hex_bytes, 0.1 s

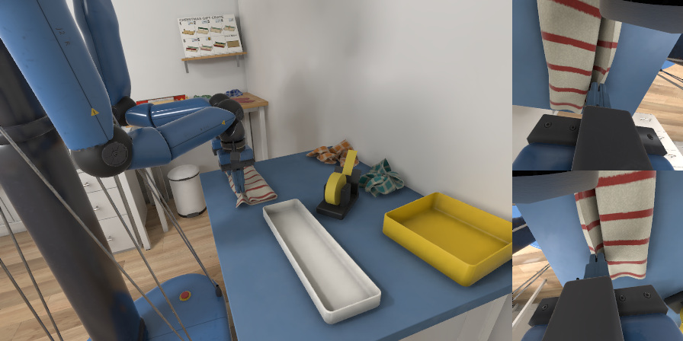R -86 369 681, -1 100 0, 96 1 30, 2. L -126 370 812, 0 100 0, -96 0 -29, 2. Base. Camera 397, -4 42 91, 100 10 0

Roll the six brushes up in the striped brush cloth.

7FE8227BF82D80B7FFFFF8057D57C77CE805801FFE800800800
